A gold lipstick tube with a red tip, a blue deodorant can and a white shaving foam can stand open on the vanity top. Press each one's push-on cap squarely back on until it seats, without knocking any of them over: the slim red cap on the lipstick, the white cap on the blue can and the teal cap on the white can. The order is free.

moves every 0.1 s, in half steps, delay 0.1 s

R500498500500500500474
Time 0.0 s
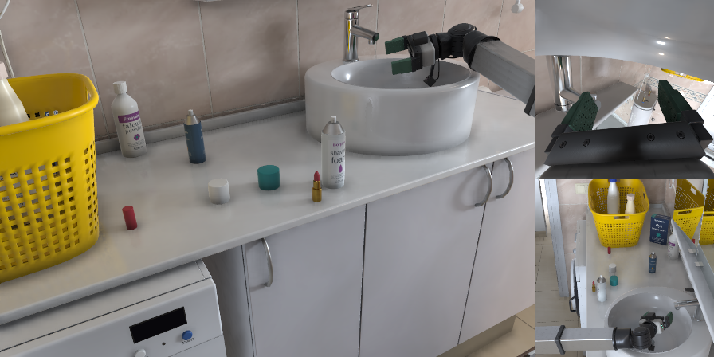C526 R580559556403521511497536407094e633555527

R497492492503498499500
R490484479508494497500
R481472461515488492500
R473462446522482488500
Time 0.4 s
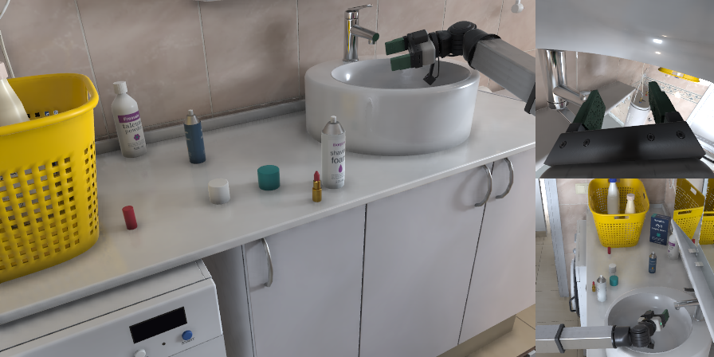C526 R579557553403522509500540408068e632553525

R465458435526478488500
R458458427527476487500
R455462426527476487500
R453464425529476488500
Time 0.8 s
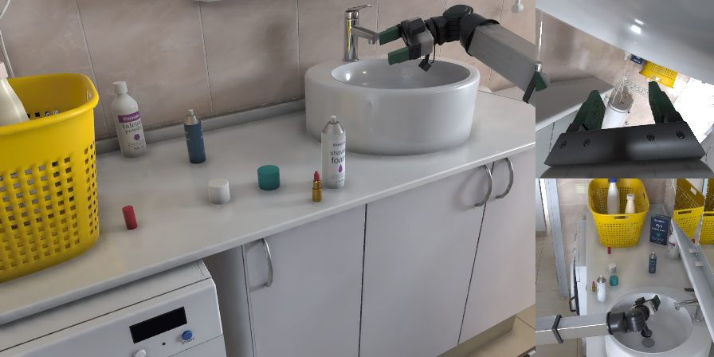C526 R572549539405530499518555418068e626544518

R450472426529474488500
R449476427528474485500
R447482428527476487500
R445486427529476488500
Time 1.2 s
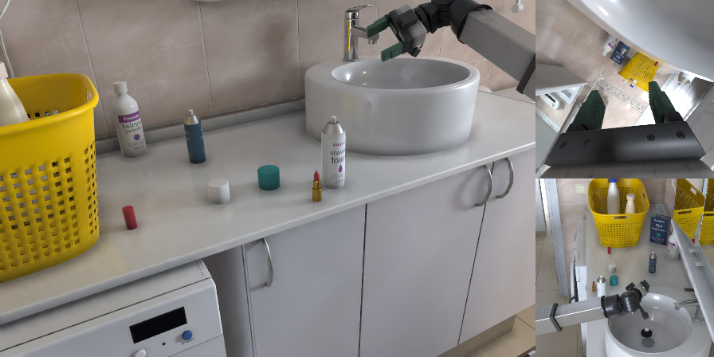C526 R561544524409540490537567436068e616534508

R442492428529476488500
R439496429527476487500
R439500431527476487500
R439504434529476488500
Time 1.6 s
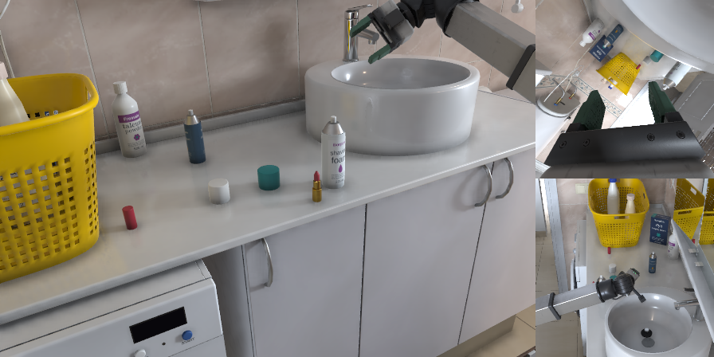C526 R549543509415551484552574458068e603528497

R438510435529476488500
R437514435527476487500
R436516436527476487500
R437518439527476487500
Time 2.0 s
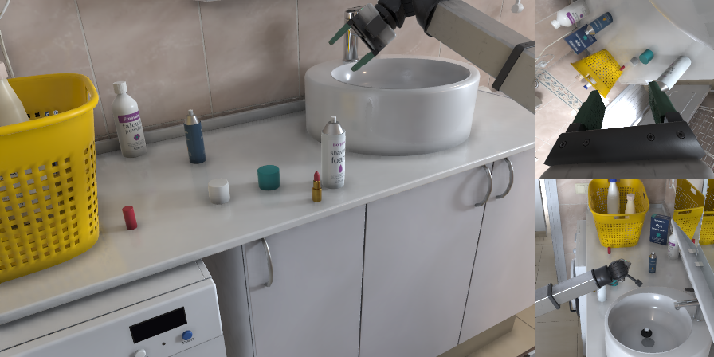C526 R537545495424562482564575484068e588525486

R435520443530476486500
R435524443530476486500
R436528445527476487500
R438530446527476487500
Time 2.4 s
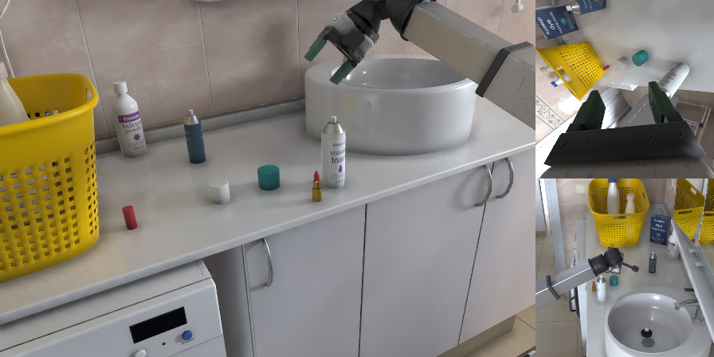C526 R523550482433573484572569511068e572525474

R436532450527476487500
R434534449529476488500
R435536451529476488500
R437538452529476488500
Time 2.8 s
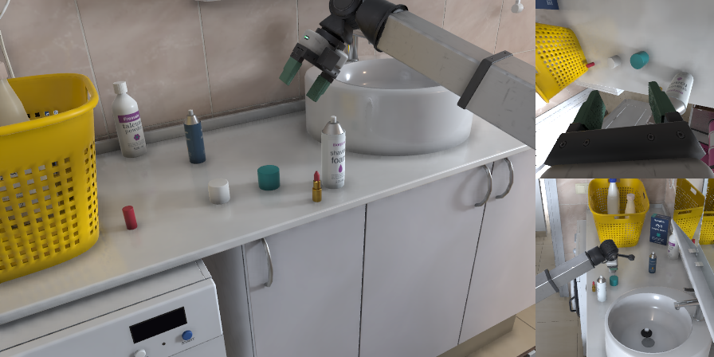C526 R511556472442580488574559533068e556527462

R436540454527476487500
R437542457527476487500
R436544459527476487500
R437546461529476488500
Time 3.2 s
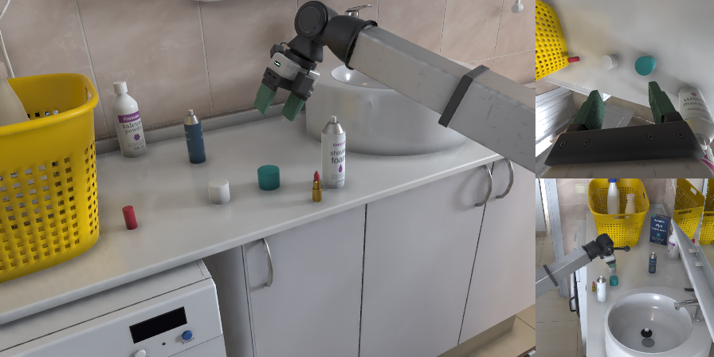C526 R496566461452588496570540559068e540532450

R437546461529476488500
R438548462527476487500
R438550467527476487500
R441550470527478487500
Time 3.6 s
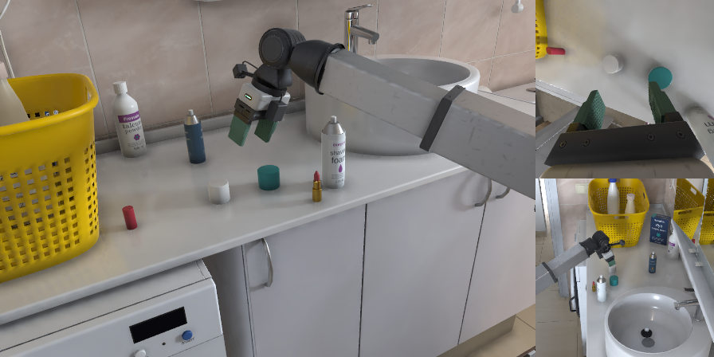C526 R483577453460592507561520577068e524539438

R448546474526480488500
R459540479521484490500
R471526487513488496500
R485514495506494496500
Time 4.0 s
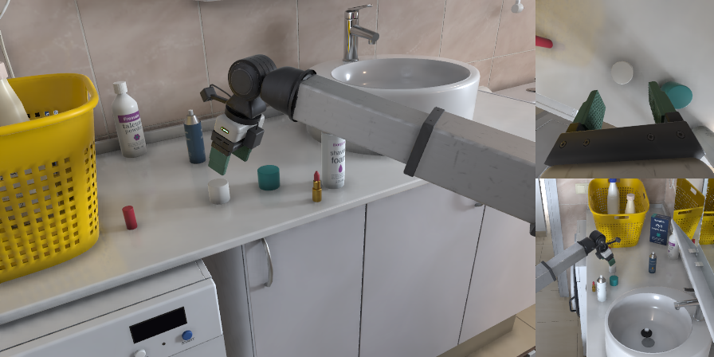C526 R473586448466592518551502586068e512547428

R495504497503496499500
hold
R502498501500500500500
hold
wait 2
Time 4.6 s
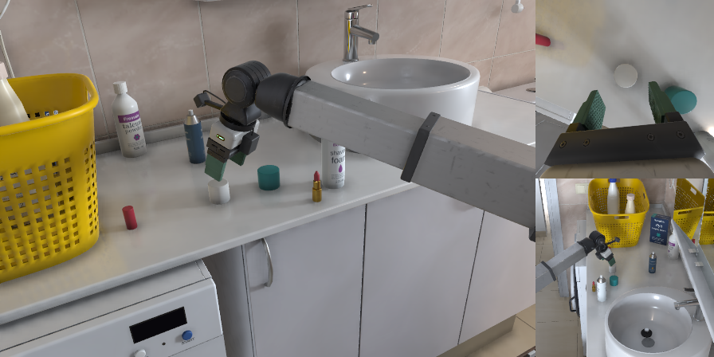C526 R471588447467592519549500587068e509549427

hold
R502496501
R503494504
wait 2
R499500502
R495508506
